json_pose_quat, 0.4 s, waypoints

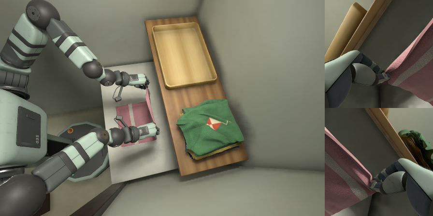R 603 -84 258, 41 3 -91, 91 5 41, 0, tips 13 30 105, 15 42 105, 2 39 106, -11 38 103. L 604 135 257, 41 2 -91, -91 -1 -41, 0, tips 17 -30 106, 14 -42 105, 4 -40 105, -11 -38 103. Base. Camera 539 -209 965, 16 29 -94, 97 -22 10
{"right": {"position": [0.603, -0.084, 0.258], "rotation": [0.141, 0.672, 0.711, 0.154], "gripper": 0.000, "thumb": [0.013, 0.030, 0.105], "index": [0.015, 0.042, 0.105], "middle": [0.002, 0.039, 0.106], "ring": [-0.011, 0.038, 0.103]}, "left": {"position": [0.604, 0.135, 0.257], "rotation": [0.156, -0.697, 0.685, -0.142], "gripper": 0.000, "thumb": [0.017, -0.030, 0.106], "index": [0.014, -0.042, 0.105], "middle": [0.004, -0.040, 0.105], "ring": [-0.011, -0.038, 0.103]}, "base": [0.000, 0.000, 0.000]}

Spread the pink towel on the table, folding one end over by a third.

{"right": {"position": [0.640, -0.085, 0.219], "rotation": [0.170, 0.659, 0.718, 0.144], "thumb": [0.015, 0.053, 0.096], "index": [0.016, 0.029, 0.100], "middle": [0.004, 0.032, 0.102], "ring": [-0.011, 0.039, 0.102]}, "left": {"position": [0.641, 0.135, 0.218], "rotation": [0.164, -0.696, 0.683, -0.152], "thumb": [0.015, -0.053, 0.097], "index": [0.016, -0.030, 0.100], "middle": [0.004, -0.036, 0.103]}}
